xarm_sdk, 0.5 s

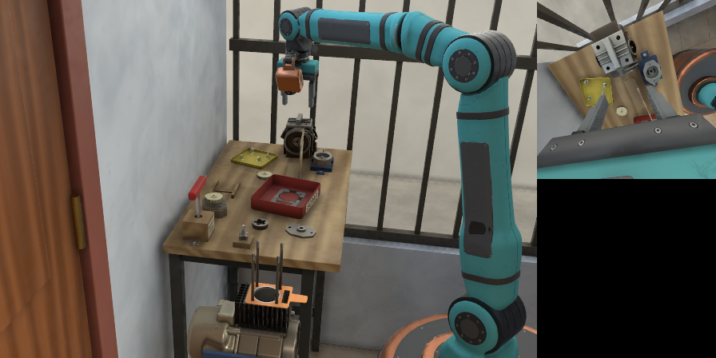R 503 -523 190, -5 -5 -100, -95 31 3, 68. Base. Camera 590 1138 712, 0 -91 -42, -100 -1 3
arm.set_servo_cartesian([503.0, -522.5, 189.6, 178.1, -3.7, -108.2])
arm.set_gripper_position(524)
base.move(0.0, 0.0, 0.0)

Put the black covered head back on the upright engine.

arm.set_servo_cartesian([492.8, -597.9, 166.4, 177.8, 0.1, -99.3])
